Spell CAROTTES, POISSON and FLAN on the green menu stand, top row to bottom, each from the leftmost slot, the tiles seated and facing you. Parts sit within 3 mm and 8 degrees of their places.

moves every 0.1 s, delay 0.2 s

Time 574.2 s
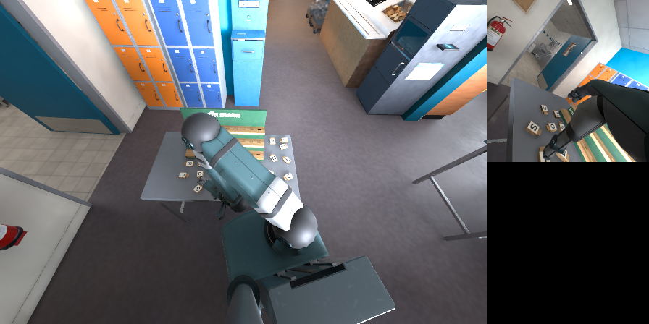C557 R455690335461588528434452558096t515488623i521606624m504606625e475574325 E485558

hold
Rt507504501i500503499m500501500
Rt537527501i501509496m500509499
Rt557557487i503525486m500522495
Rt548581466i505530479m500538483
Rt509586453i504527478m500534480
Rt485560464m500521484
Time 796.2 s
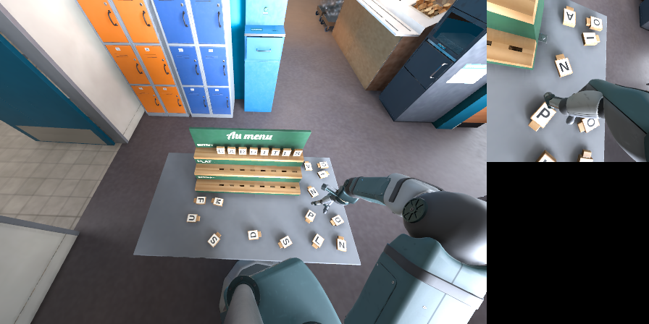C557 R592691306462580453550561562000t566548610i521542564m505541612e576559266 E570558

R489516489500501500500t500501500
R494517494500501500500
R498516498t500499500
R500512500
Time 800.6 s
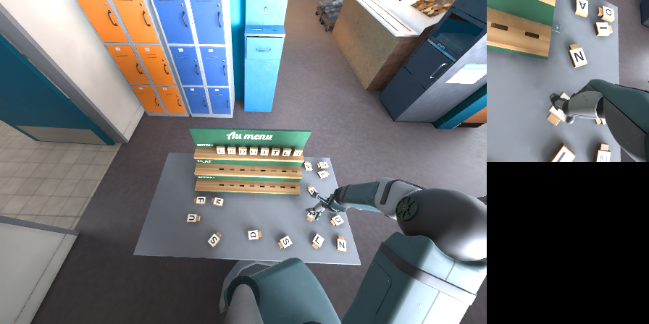C557 R585696301462580453550560562000t554559611i521542564m505547615e574560267 E570558

Rt494506498
Rm501498500
hold
hold
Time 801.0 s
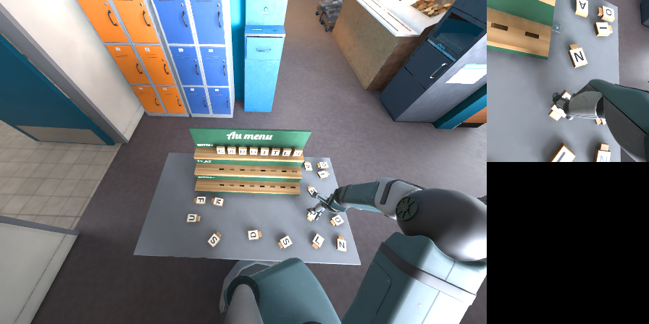C557 R585696301462580453550560562000t553562609i521542564m504554620e574559267 E570558

hold
hold
R499491502501499499500
R498481506503498498500
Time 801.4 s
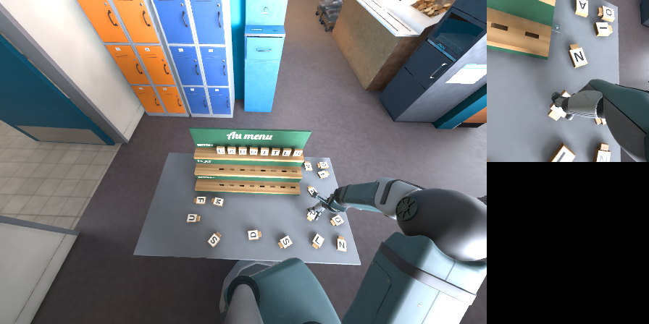C557 R585696301462580453550560562000t554561609i521542564m505553620e574559267 E570558

R496472513508497496500
R494466521513496494500
R491462529517494492500
R488460534520493491500
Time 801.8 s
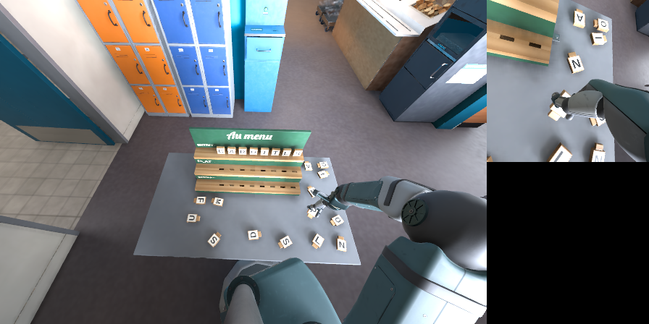C557 R585688305467585458550553568000t554561610i521542564m505552619e569551262 E570558

R488461536521493491500
R488462536522493491500
R487463537523493491500
R487464537524494492500
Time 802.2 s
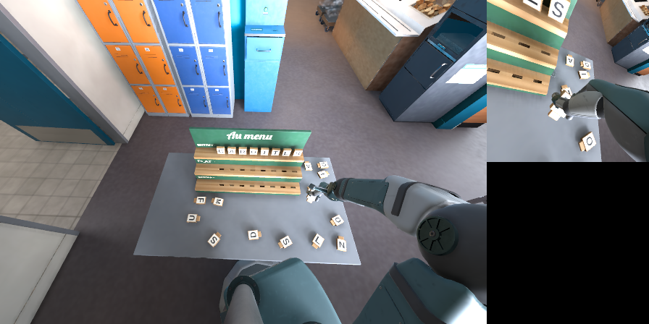C557 R581672320481597482548525584000t554561610i521542564m505552619e561542254 E570558

R488466537524495492500
R488467538524494492500
R488467539524495492500
R488469539524495493500
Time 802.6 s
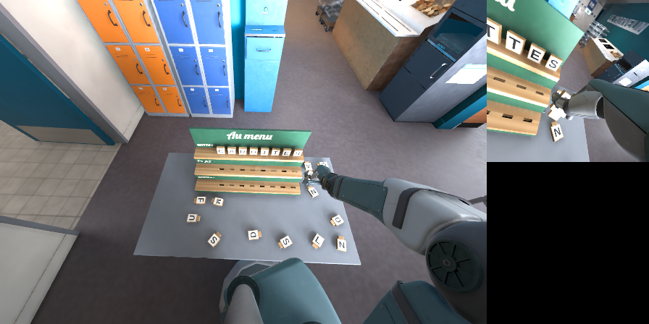C557 R577657337494599514541489591000t554561610i521542564m505552619e556539250 E570558

R489473537523496494500
R490478535520496495500
R493487530515497496500
R496496523510498497500
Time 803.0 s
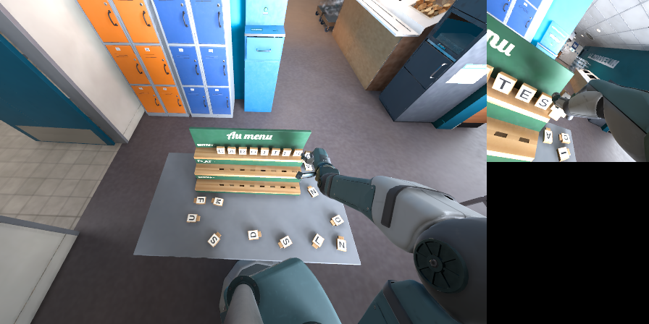C557 R573644354502589545532457584000t554561610i521542564m505552619e554540253 E570558

R498500513506499499500
hold
hold
hold
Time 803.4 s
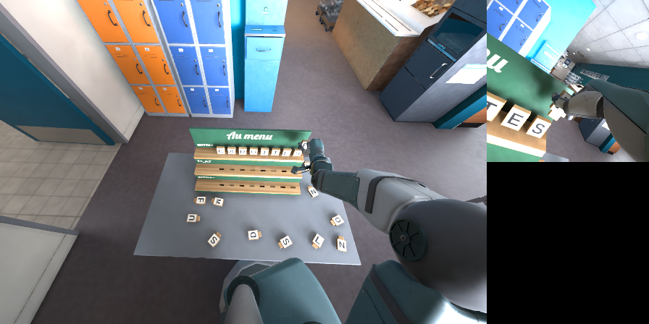C557 R571641363503583556528445579000t554561610i521542564m505552619e554544257 E570558

hold
B495500500
B487500500
B476500500
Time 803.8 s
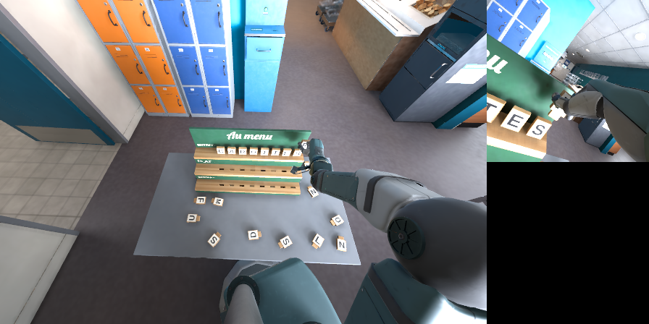C557 R571641363503583556528445579000t554561610i521542564m505552619e554544257 E570558

B466500500
B457500500
B450500500
B443500500
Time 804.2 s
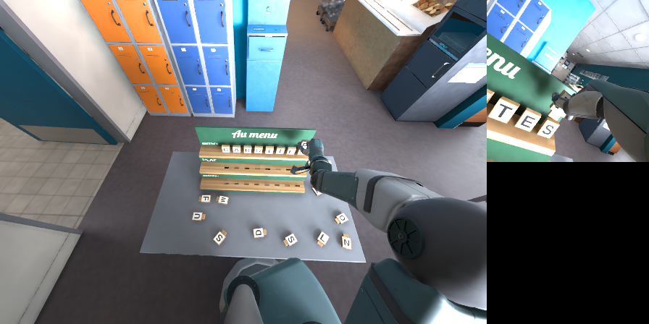C557 R571642363503583556528445579000t554561610i521542564m505552619e554544257 E570558

B437500500
B432500499
B429500499
B428500499
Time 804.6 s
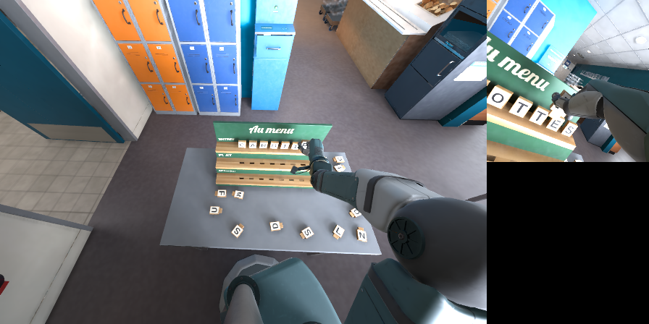C557 R571642363503583556528445579000t554561610i521542564m505552619e551544256 E570558

B429500500
B431500500
B433500500
B437500500
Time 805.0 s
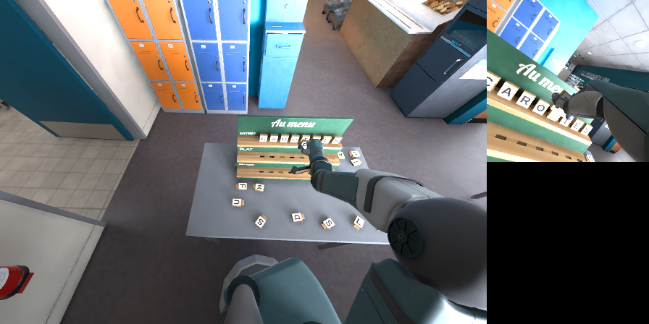C557 R572641363503583556528445579000t554561610i521542564m505552619e551544257 E570558

B443500500
B450500500
B458500499
B467500500
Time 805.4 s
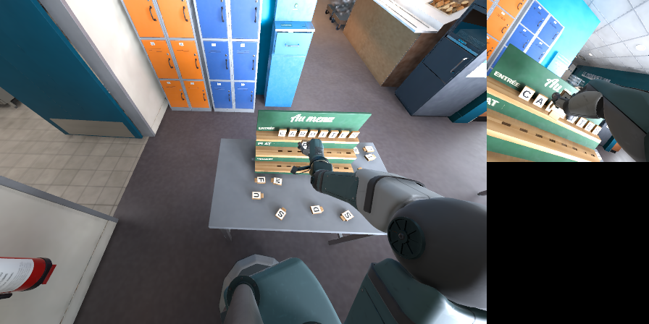C557 R572641363503583556528445579000t554561610i521542564m505552619e553544257 E570558

B477500500
B487500500
hold
hold
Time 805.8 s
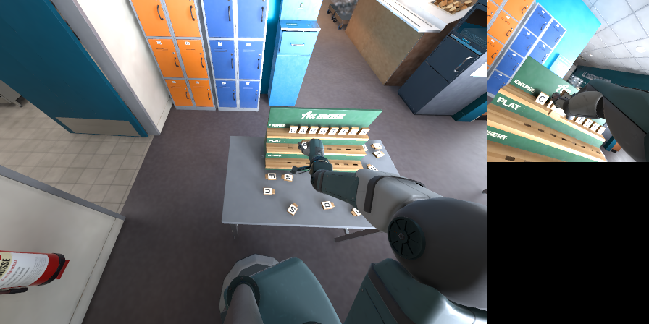C557 R572641363503583556528445579000t554561610i521542564m505552619e555544258 E570558

hold
hold
hold
hold
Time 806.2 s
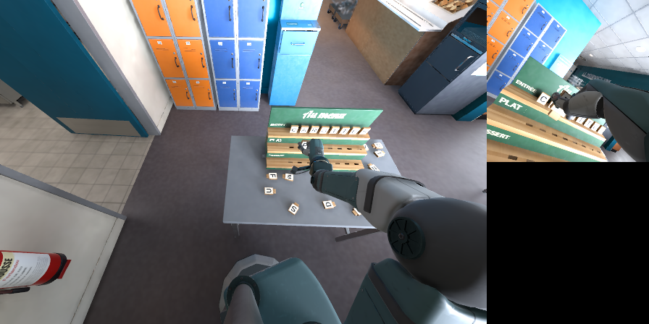C557 R571642363503583556528445579000t554561610i521542564m505552619e554544258 E570558

hold
R501509509
R501519519
R502531530
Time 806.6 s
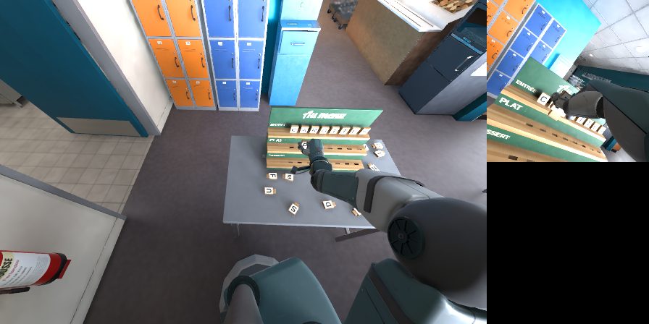C557 R572642363503583556528445579000t554561610i521542564m505552619e555545259 E570558

R503537536500499500500
R502539537
R502537535
R502529527
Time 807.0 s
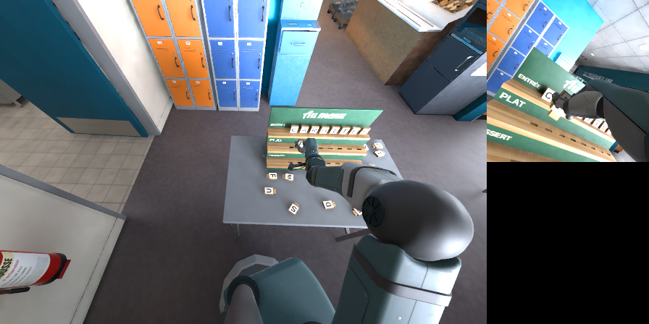C557 R573655376502583556527446579000t554561610i521542564m505552619e557559273 E570558

R501520519501500500500
R500510510
hold
R500500500
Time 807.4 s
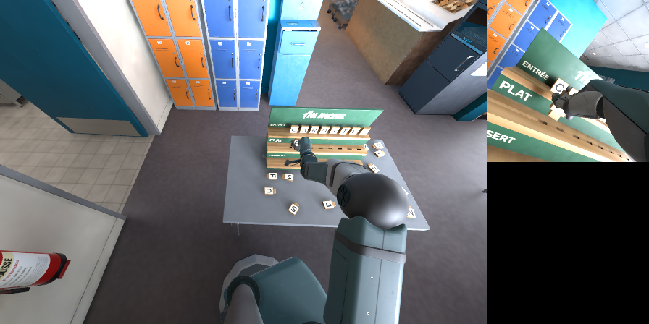C557 R573666386502583556527446579000t554561610i521542564m505552619e558570280 E570558

hold
hold
R498502502494499501500
R495503504488499502500
R496504507485499503500
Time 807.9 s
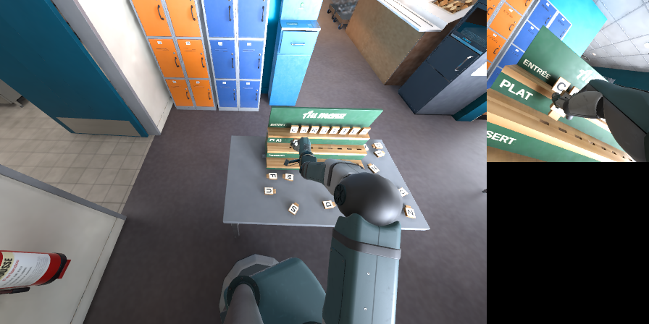C557 R573667387501584554527448581000t554561610i521542564m505552619e558570280 E570558

R498505510486500504500
R501507510490501504500
R503508508493501502500
R504506506
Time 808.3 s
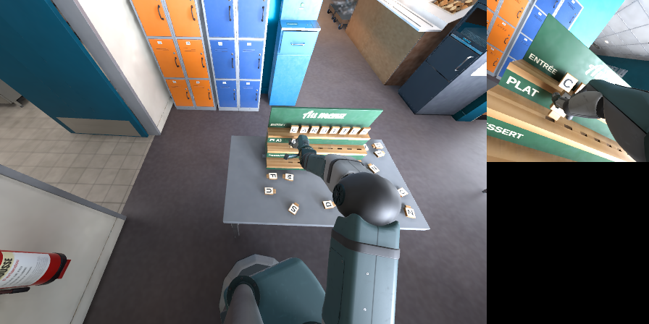C557 R571669389497592538529464589000t554561610i521542564m505552619e557571280 E570558

R503505505
R503504505
R503504504
R502504503
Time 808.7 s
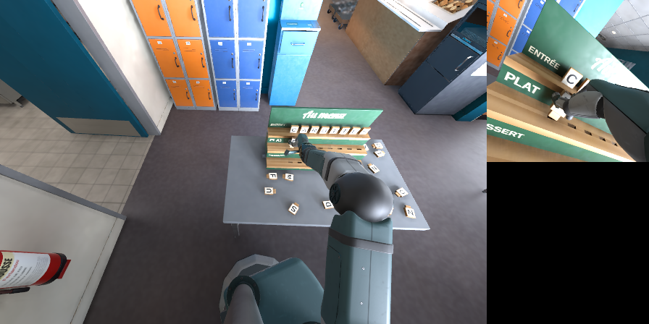C557 R573672392497594534530468590000t554561610i521542564m505552619e558574282 E570558

R502502503
R502501502
R502502501
R501502499504500499500
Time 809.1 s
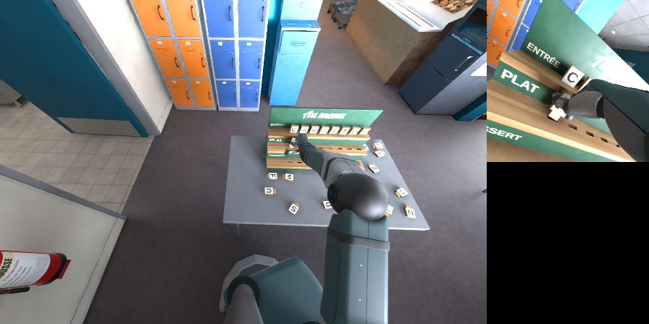C557 R574674393497594534530468590000t554561610i521542564m505552619e558576283 E570558

R501503497508500498500
R500503496511499496500
R499504496512499495500
R499503497509499497500
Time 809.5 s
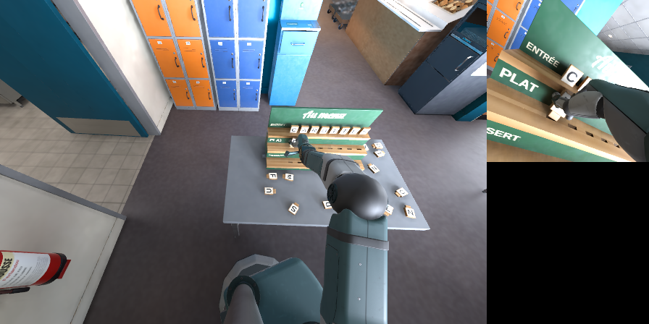C557 R574674393499591541529461587000t554561609i521542564m505552619e558577283 E570558

hold
hold
hold
R499502498505499497500
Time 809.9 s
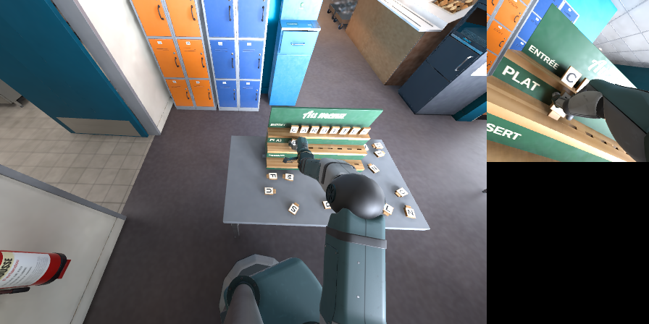C557 R574675392502587550526451583000t554561609i521542564m505552619e558578284 E570558

R498504496509498494500
R498505495510498493500
R498506496509498493500
R499506497506499495500
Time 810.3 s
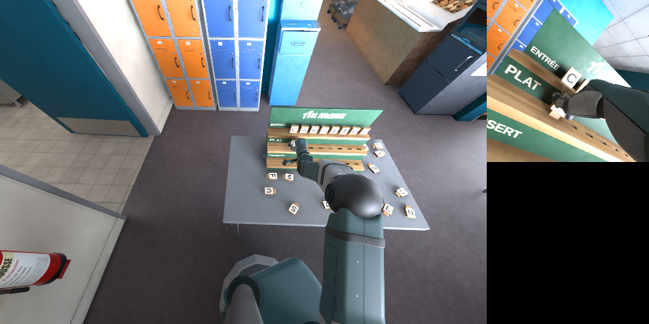C557 R574676392505582557522444580000t554561609i521542564m505552619e558580285 E570558

R499505499503499497500
hold
hold
hold
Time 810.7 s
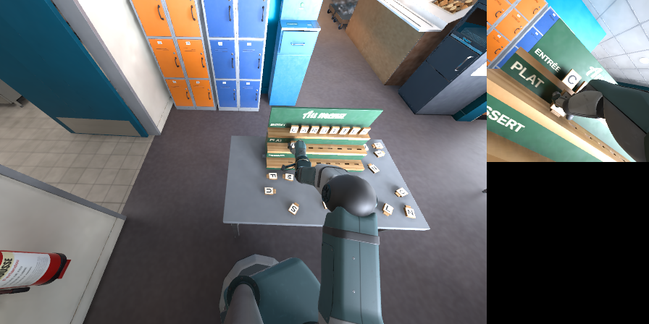C557 R573677391509577563517436575000t554562609i521542564m505552619e558583286 E570558

Rt501490505m500497500
Rt502489505
Rt502489505
Rt501489505m500497500
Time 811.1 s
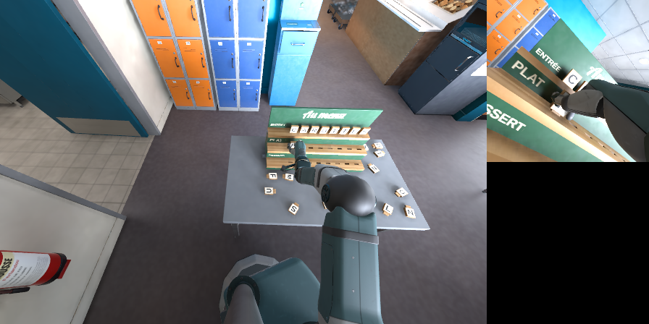C557 R573677391509577563517436575000t556557611i521542564m505551619e558583286 E570558

Rt503489503
Rt504490502m500499501
Rt503493501m499503502
Rt502495501m499505503
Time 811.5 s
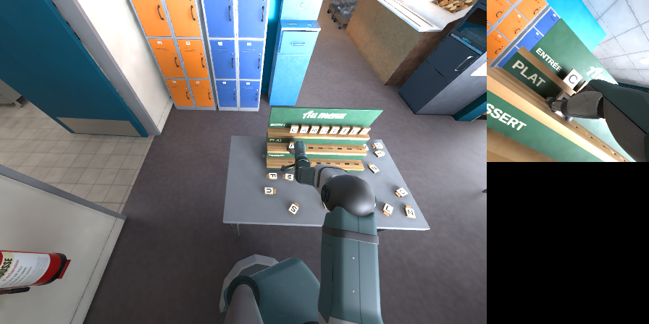C557 R573677391509577563517437575000t559544616i521542564m505548620e558583286 E570558

Rm499505503
R500500499t498495501m500502501
Rt497495502
Rt496495502
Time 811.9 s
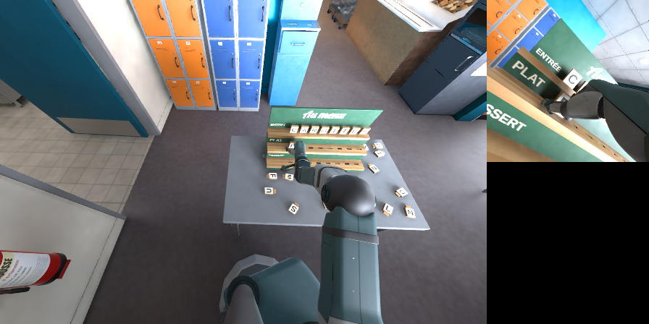C557 R573677391509577563517436575000t561539617i521542564m504553623e558583286 E570558

R501500498t491496504
R503500488499501500500t492496503
R507500476496502501500
R514500463492504503500t497495501
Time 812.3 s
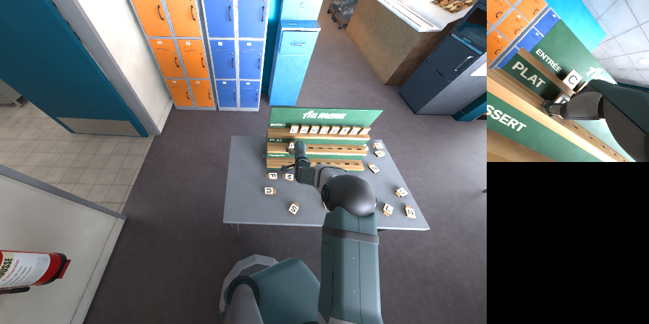C557 R574677389509577563518437575000t554538619i521542564m504553623e558581285 E570558

R521501455487506505500t499496501
R528502452484507506500t499504499
R531503451483509507500t501508498
R533503451482510509500t502508497m500500501
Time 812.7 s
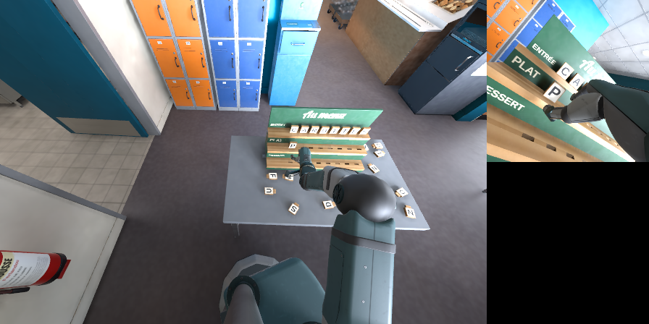C557 R580677374508585552525448582000t551534620i521542564m504553623e562570279 E570558

R534503451481511510500t502506498
R535502452481511510500
R535502452481512510500t501503499
R536502453481512511500
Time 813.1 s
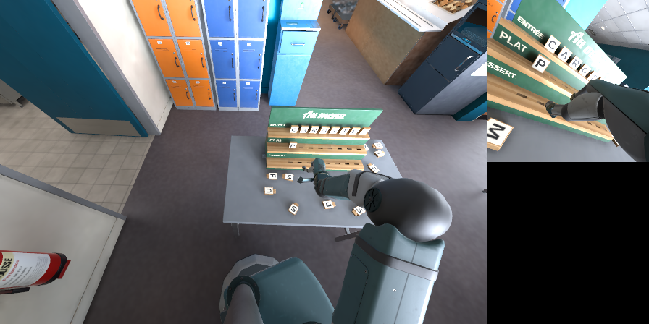C557 R592679353502596528542474587000t553543617i521542564m504553624e568559270 E570558

R536503453481513512500
R537502453481514512500
R538501454482514512500
R538501454482515513500
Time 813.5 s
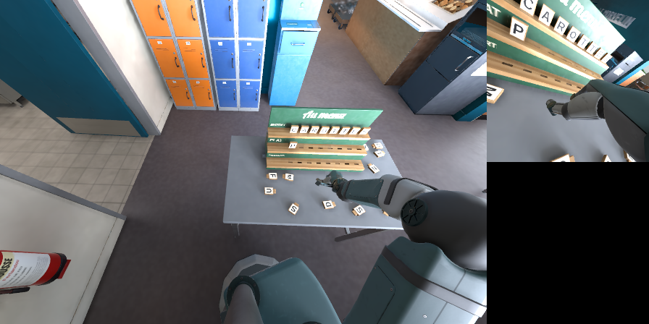C557 R605681334489599503559504580000t554545617i521542564m504553624e575554262 E570558

R538502455483515513500
R539503456484516513500
R539503457484516514500
R537504460486515513500
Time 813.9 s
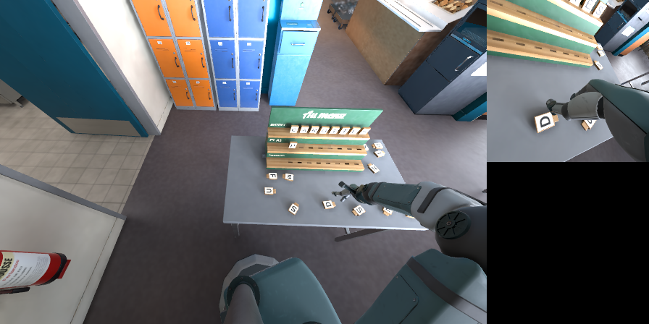C557 R619681315470594484571533562000t554546617i521542564m504553624e584555257 E570558

R534505464488513512500
R526507472491511510500
R518508481494507507500
R509506490497503504500
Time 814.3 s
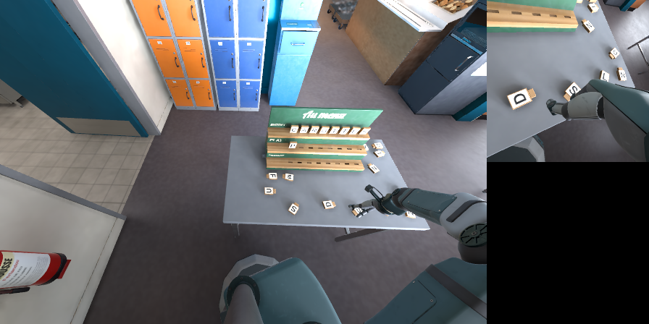C557 R632683299450583476574556539000t554546616i521542564m504553624e595561254 E570558

R503503497499501501500
R500500500
hold
hold
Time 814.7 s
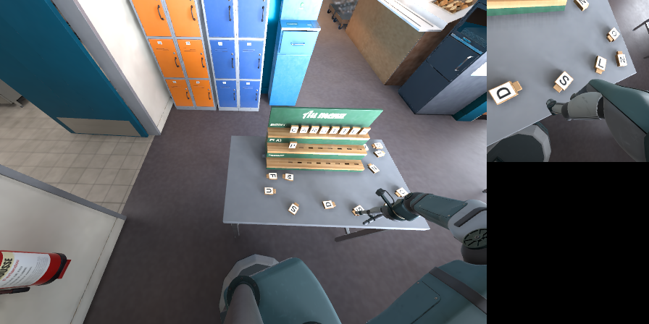C557 R635685295445580475573560533000t554546616i521542564m504553624e597564253 E570558

B506500500
B517500500
B531500500
B542500500
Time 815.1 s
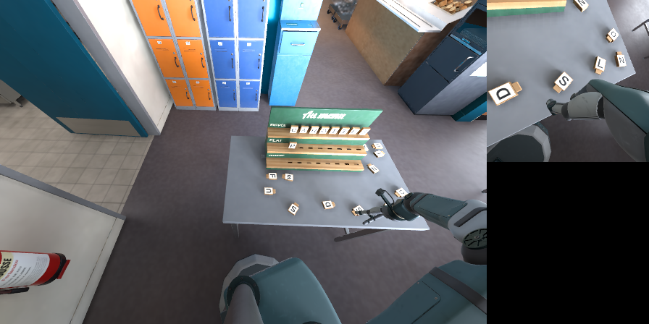C557 R636684295445580475573560533000t554546616i521542564m504553624e598564254 E570558

B552500500
B559500500
B565500500
B567500500
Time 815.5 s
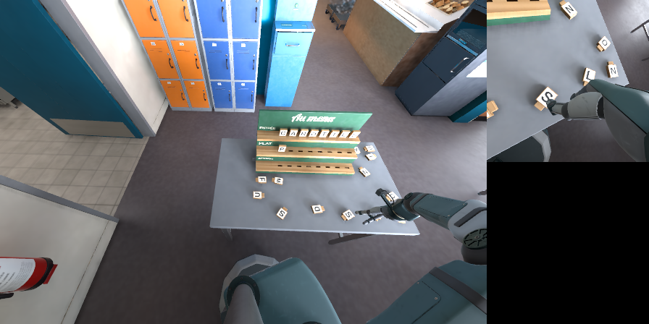C557 R635685295445580475573560533000t554546616i521542564m504553624e598564253 E570558

B567500500
B564500500
B559500501
B551500501
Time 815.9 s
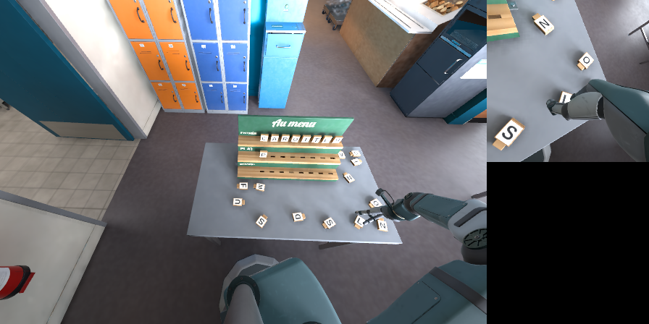C557 R635685295445580475573560533000t554546616i521542564m504553624e597564253 E570558

B541500500
B530500500
B517500500
hold
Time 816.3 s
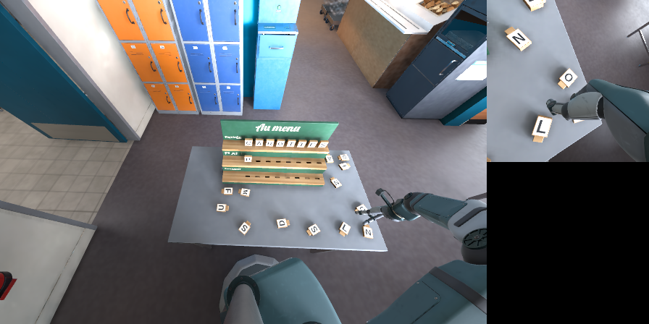C557 R635685295445580475573561533000t554546616i521542564m504553624e596564253 E570558

hold
hold
hold
hold
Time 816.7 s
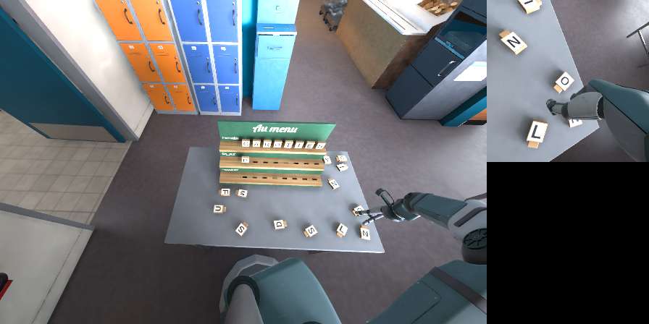C557 R635685295445580475573560533000t554546616i521542564m504553624e597564253 E570558

hold
R499509499
R499518498
R499515499
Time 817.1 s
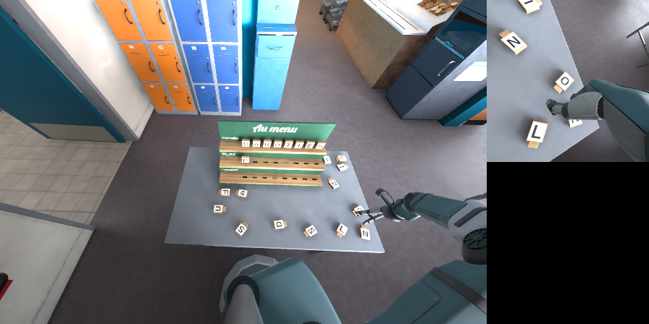C557 R635686295445580475573560533000t554546616i521542564m504553624e598564254 E570558

hold
hold
hold
hold
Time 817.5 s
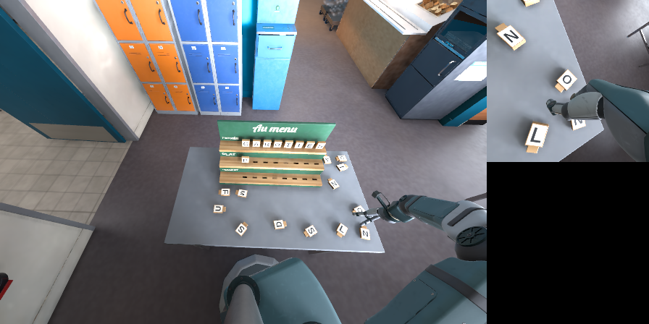C557 R635690295445580475573560533000t554546616i521542564m504553624e598567254 E570558

Rt504503497m500492494
hold
Rm500493495
Rt503502498m501496495
Rt503502498
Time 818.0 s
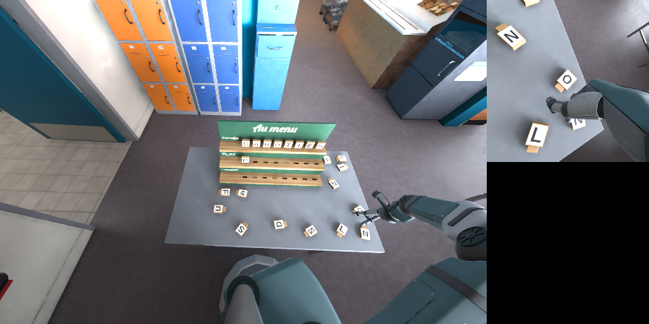C557 R635690295445580475573560533000t557548614i521542564m504545618e598566254 E570558

Rt503502498m500498496
Rt503502498m500499497
Rt503501498
Rt503501498
